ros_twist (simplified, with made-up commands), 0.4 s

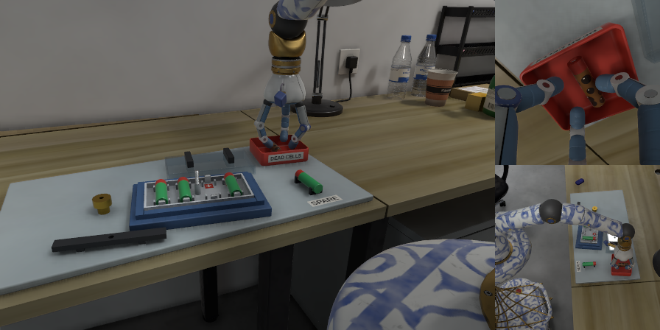R 612 -244 50, 0 -1 -100, 99 15 0, 39, tips 0 -26 146, 27 15 146, -23 13 146. Base. Camera 92 300 326, 69 -59 -41, -64 -76 1

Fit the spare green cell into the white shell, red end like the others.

twist: {linear: {x: -0.042, y: 0.022, z: 0.068}, angular: {x: 0.00, y: -0.01, z: -0.91}}
gripper: {position: 0.038}
thumb: {thumb_x: 0.000, thumb_y: 0.000, thumb_z: 0.000}
index: {index_x: -0.004, index_y: -0.003, index_z: 0.000}
middle: {middle_x: 0.000, middle_y: 0.000, middle_z: 0.000}
cmd_vel: {linear: {x: 0.000, y: 0.000}, angular: {z: 0.000}}
